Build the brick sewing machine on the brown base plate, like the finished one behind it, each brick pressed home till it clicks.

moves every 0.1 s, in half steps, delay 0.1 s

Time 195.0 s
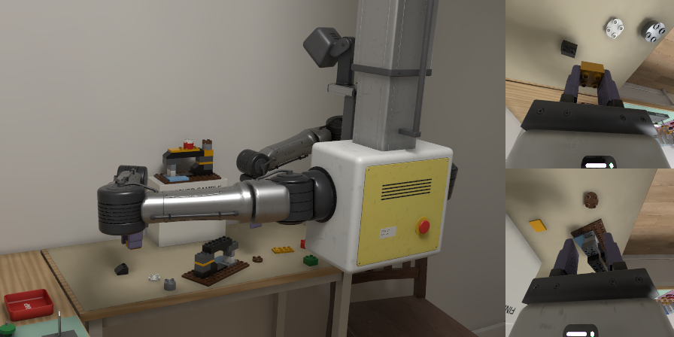C514 R507650697500600500562500421043e575587739 L430655656499600500560501420030e436603575

R569518563500522500500e576494538 L638502513499474498500
R567532563500522500500e573510534 L633502512499474498500
R564548560499522498500 L617504509499474498500
R558558556501522498500 L595506509499478498500
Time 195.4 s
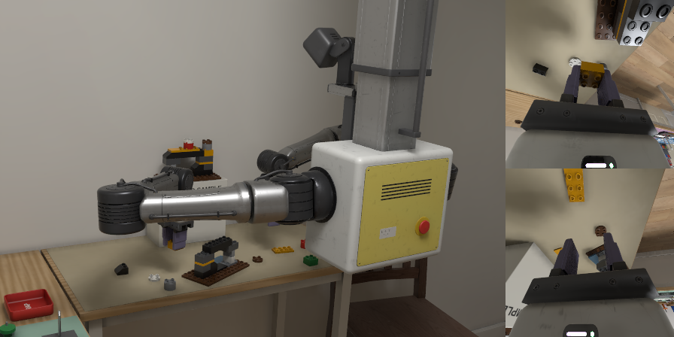C514 R522653711499600500548500412043e592587748 L458655659499600500574501433030e435604580

R544562541502518499500 L561512507499484498500
R531558528500512500500 L532512503499492498500
R515548514500506500500 L513512500
R506532505 L504510501
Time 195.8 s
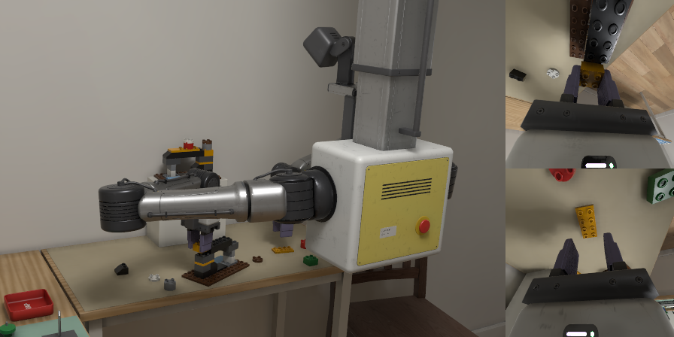C514 R532666720500600500537500407043e602594752 L472657660500600500582500443030e434606588

R500516500 L500508500
hold
L500500500
hold
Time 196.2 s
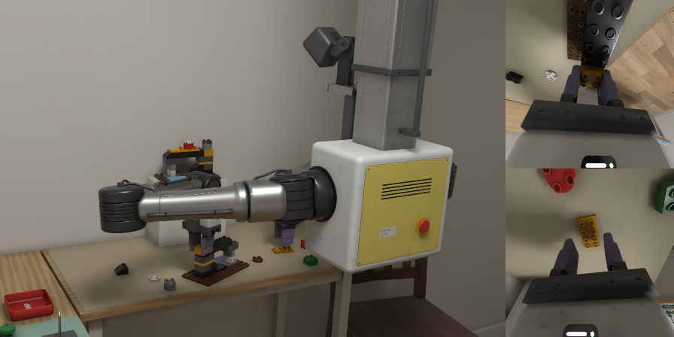C514 R533670720500600500536500407043e603597752 L473658660500600500582500443030e434607588

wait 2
L501500502
L503500503
L503502503
L501504502
L500504500
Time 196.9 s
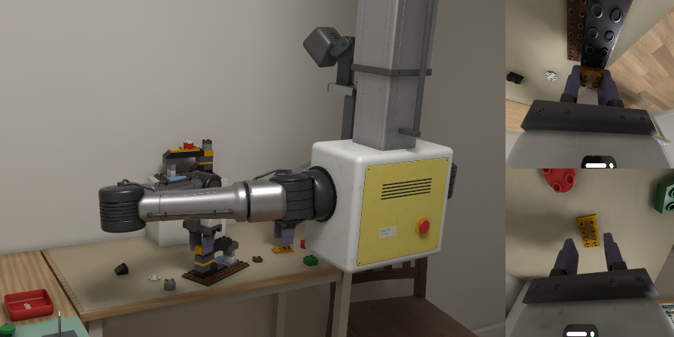C514 R533670720500600500536500407043e603597752 L473658660500600500582500442030e434607589

R500502500 L500506500
R500510500 L500514500
R500522500 L500522500e498498501
R500532500e494516502 L500522500e498498501
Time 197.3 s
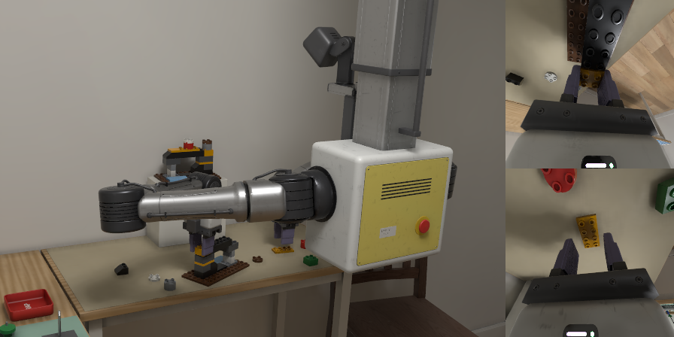C514 R533671720500600500536500407043e603597752 L473659660500600500582500442030e434607589

R502536501e494516502 L500516500e501506504
R502528501 L500510500e499506498
R502520501 L500504500
L500502500
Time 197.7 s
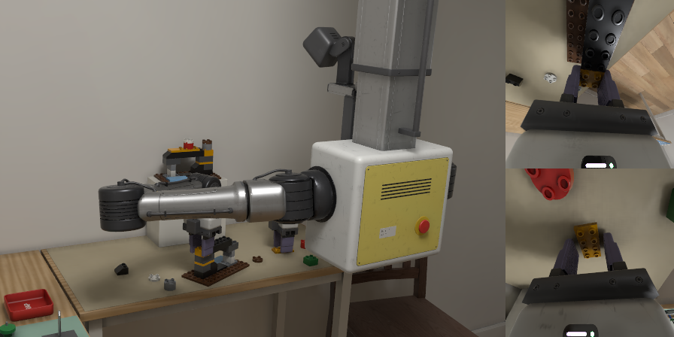C514 R533678720500600500536500407043e601601752 L473660660500600500582500442030e434607589

hold
R500500500
hold
R500500500500502500460 L500502500500500500513
R500500500500502500460
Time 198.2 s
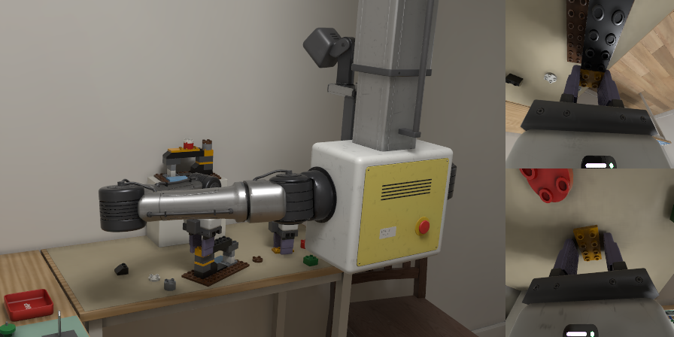C514 R533679720500600500536500407043e601601752 L473660660500600500582500442030e434607589

R500500500500500500460
hold
R500500500500500500465
hold
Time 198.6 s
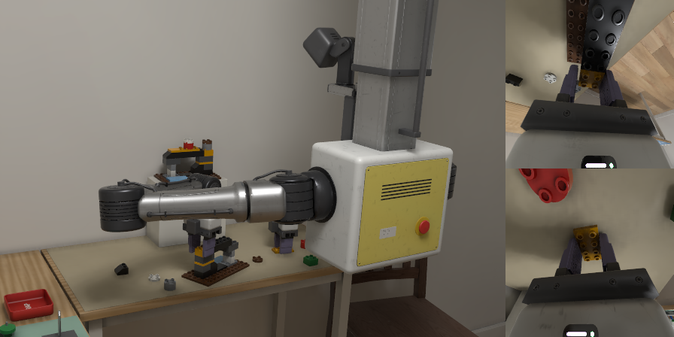C514 R533679720500600500535500406031e601601752 L473660660500600500582500442042e434607589

hold
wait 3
R500476500 L498478501500496500500
R499448498 L494458500500490500500
R492424494500496500500 L480450502500468500500
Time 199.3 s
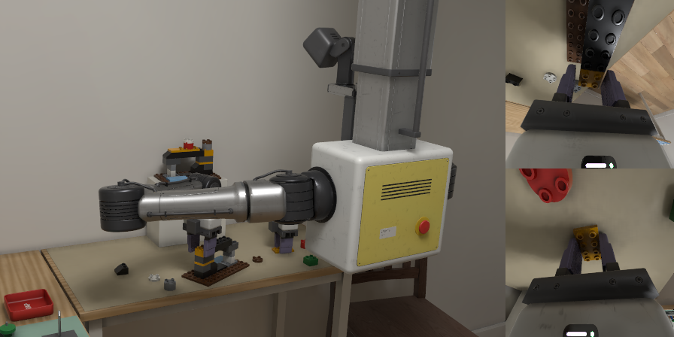C514 R533677720500600500535500406031e601601752 L473659660500600500582500443043e434606589

R482414482500492500500 L465458502500444500500
R462410465500484500500 L447474503500420500500
R445416450500480500500e443450476 L433492506500406500500
R430444435499476498500e421468467 L423500507500402500500
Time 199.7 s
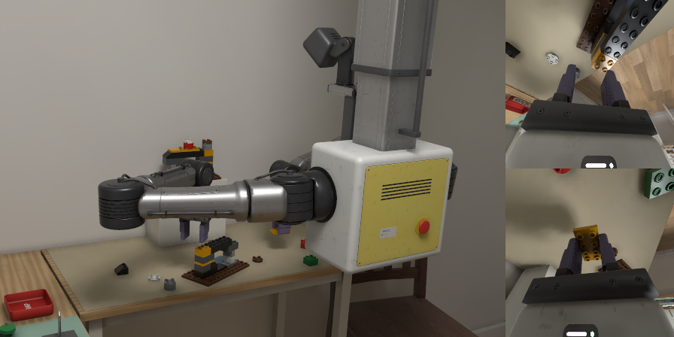C514 R529660717500600500541501409031e599591751 L466650661500600500597500478043e434603586

R422472427500474500500e411488460 L420500505500400500500
R421494424498474501500e406500453 L420500505500400500500
R420498422498474501500e409504448 L420502505500400500500
R419500424500474500500e412514445 L421500507500400500500
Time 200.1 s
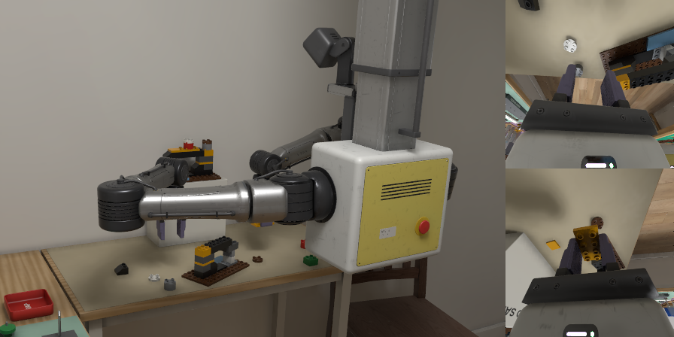C514 R513652702500600500557500418031e581587743 L450650662501600500587499548043e434603582

R419502424501476502500e412516437 L420504505499400502500
R421500426501476502500 L422518505499400502500
R424500427501474502500 L425534506500400500500e498506509
R433502437500476500500 L427548507500402500500e498506513
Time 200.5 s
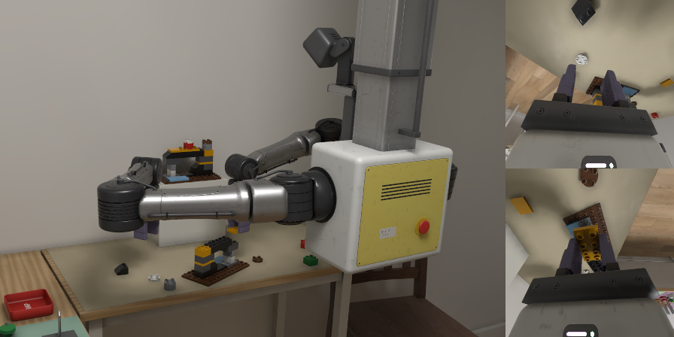C514 R496652686500600500571500430031e563589730 L433651664500600500532500595043e434604582

R445504450500480500500 L431558506501404502500
R466508471500486500500 L447562503501422502500
R483512484501492502500 L466558504501442502500
R494514493 L484546503501468502500
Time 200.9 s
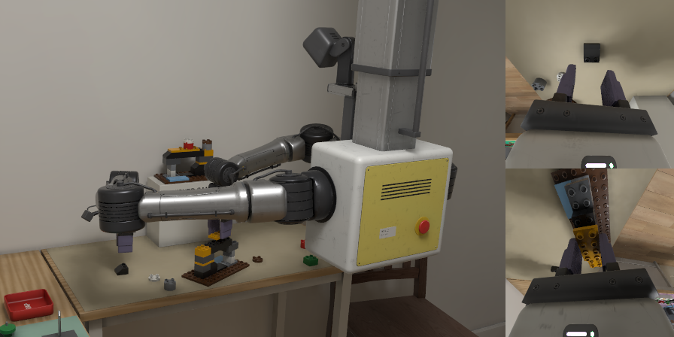C514 R484653675501600500581500441031e552592718 L419663665500600500466501594043e434606585

R498510499 L494532502
R500506500 L500518500500498500500
L500506500
hold
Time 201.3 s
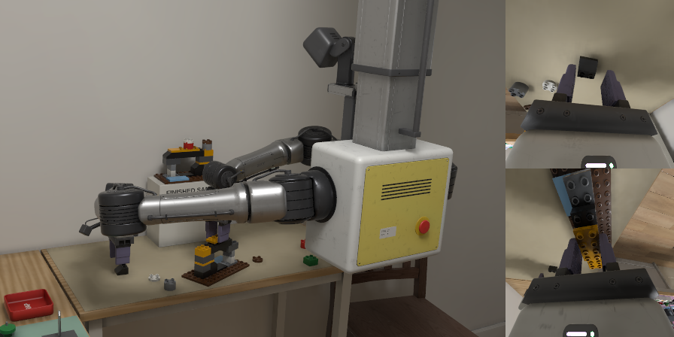C514 R483655675500600500581500442031e551593717 L416670665500600500453500588043e434609587

hold
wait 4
R501502502
R501504502
hold
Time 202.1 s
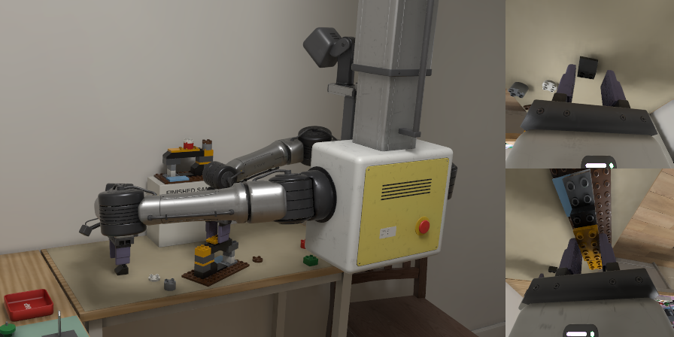C514 R483655675500600500581500442031e551593717 L416670665500600500453500588043e434609587

R500506500 L500502500
R500520500 L501510496500502500500
R500532500 L500518492500506500500
R500532500 L500528494
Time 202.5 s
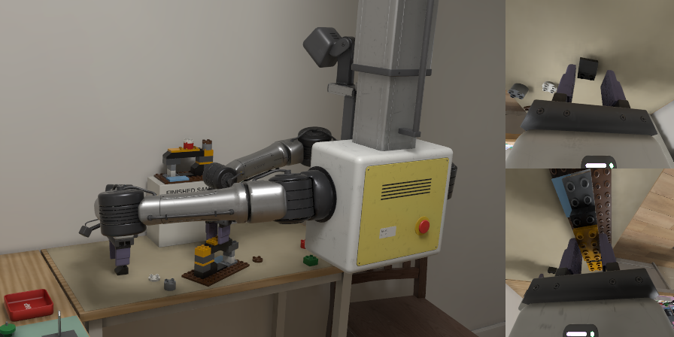C514 R483656675500600500582500442031e551594717 L416671665500600500454500589043e434609587

L501532496
R500516500 L501526498
R500504500 L501514498
R500502500 L502506499
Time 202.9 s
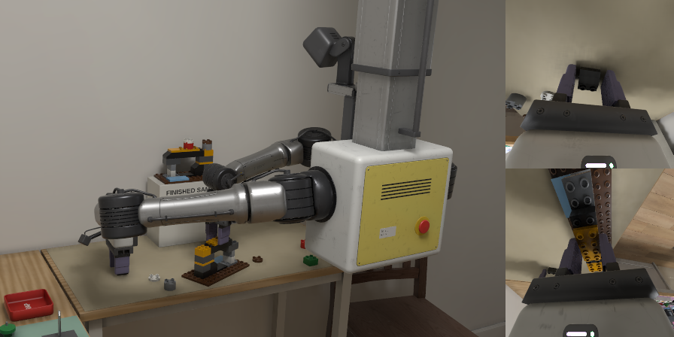C514 R483656675500600500581500442031e551594717 L416677664500600500455500589043e434610587

hold
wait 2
R500500500500500500513 L500500500500500500460
L500500500500500500460
L500500500500500500460
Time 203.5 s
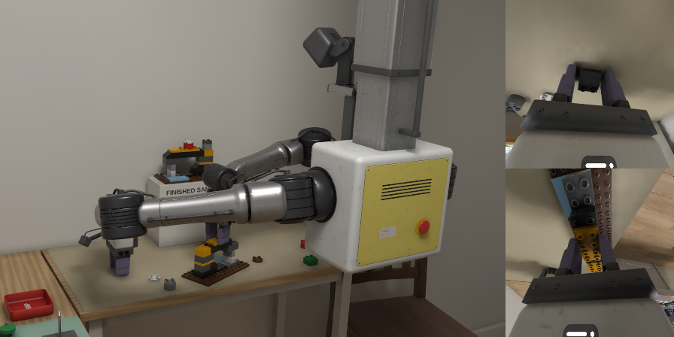C514 R483656675500600500581500442031e551594717 L416677664500600500455500589043e434611587

L500500500500500500460
hold
hold
hold
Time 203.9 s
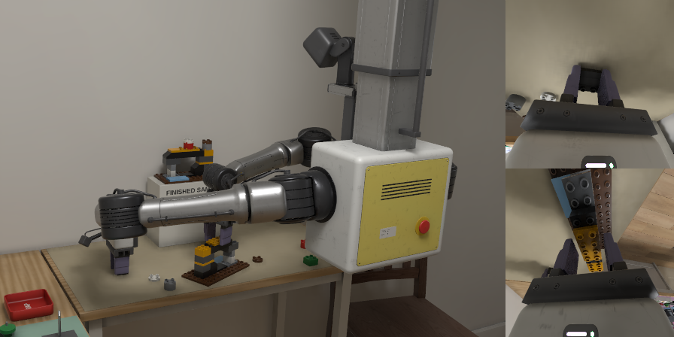C514 R483656675500600500581500442044e551594717 L416677664500600500455500589030e434611587

hold
R508484506500502500500 L500476500
R517468514500504500500 L500448500500502500500
R531466528500508500500 L510424505502514499500
R545480539500512500500 L524414510500530500500e498470494
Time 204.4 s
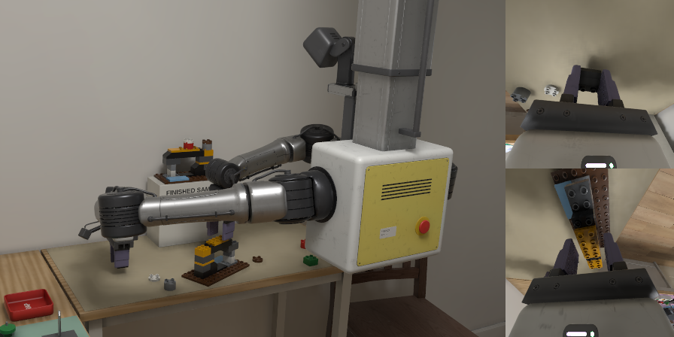C514 R486652677500600500580500440044e553592719 L417670664500600500457500590030e434609586

R559490549500512500500 L549408517500556500500
R565498556500512500500 L572412524500578500500
R568500559499514498500 L593438531499592498500
R570500558499514498500 L605466535498598499500
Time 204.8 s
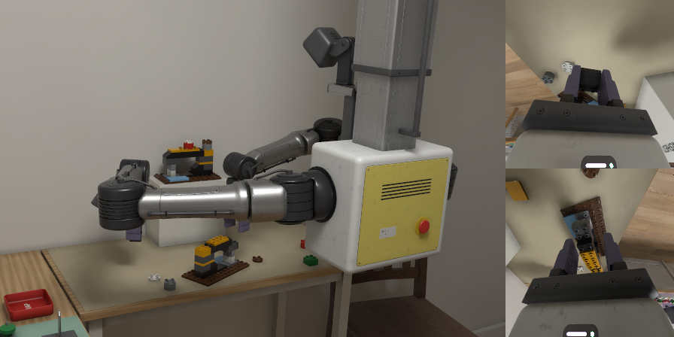C514 R498650687499600500574501433044e563588730 L428651668500600501500499600030e434604585

R570500558500514500500 L607488537498600501500
R570500558500512500500 L610498538500600500500e495498554
R568500559499512498500e573490543 L609502536499600498500e496498557
R568500559499514498500 L609500536499598498500e499502565
